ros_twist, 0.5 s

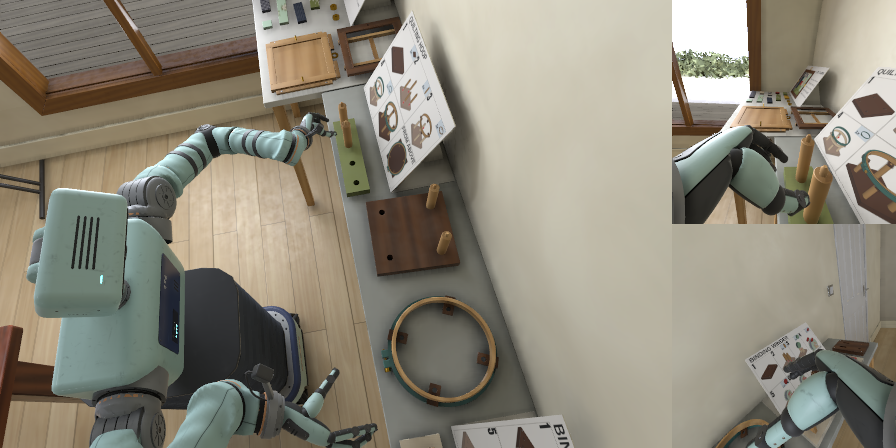R 469 -248 1176, 78 39 -49, 43 -90 -3, 81, tips 13 -10 103, 18 89 104, 3 90 105. L 513 480 958, 73 19 -66, 26 -97 0, 27, tips 13 -12 104, 13 -66 105, 6 -37 62. Base. Camera 513 -273 1874, -3 44 -90, 98 -15 -10

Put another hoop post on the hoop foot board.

right_twist: {linear: {x: 0.000, y: 0.000, z: 0.000}, angular: {x: 0.00, y: 0.00, z: 0.00}}
right_gripper: {position: 0.081}
right_thumb: {thumb_x: 0.000, thumb_y: 0.000, thumb_z: 0.000}
right_index: {index_x: 0.000, index_y: 0.000, index_z: 0.000}
right_middle: {middle_x: 0.000, middle_y: 0.000, middle_z: 0.000}
left_twist: {linear: {x: 0.072, y: 0.013, z: -0.061}, angular: {x: 0.00, y: 0.00, z: 0.00}}
left_gripper: {position: 0.026}
left_thumb: {thumb_x: 0.000, thumb_y: 0.000, thumb_z: 0.000}
left_index: {index_x: 0.000, index_y: 0.000, index_z: 0.000}
left_middle: {middle_x: 0.000, middle_y: 0.000, middle_z: 0.000}
cmd_vel: {linear: {x: 0.000, y: 0.000}, angular: {z: 0.000}}
